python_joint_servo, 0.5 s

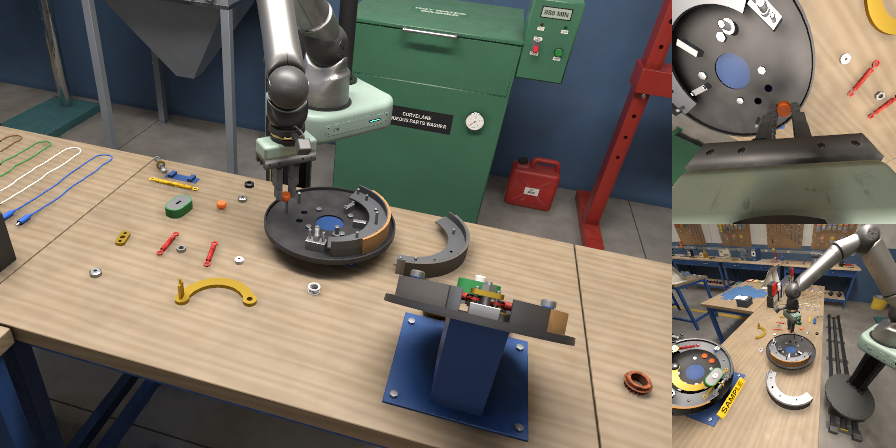R joints 69 40 36 99 -29 51 -14, 433 -365 909, 0 -1 -100, -11 -99 1, 20. Torso joints 511. Base. Camera 1275 -892 1507, -65 51 -56, 58 81 7
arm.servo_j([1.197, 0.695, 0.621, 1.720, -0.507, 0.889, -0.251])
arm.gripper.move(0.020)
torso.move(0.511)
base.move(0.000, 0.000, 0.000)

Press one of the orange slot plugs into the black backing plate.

arm.servo_j([1.113, 0.745, 0.579, 1.746, -0.539, 0.811, -0.167])
arm.gripper.move(0.000)
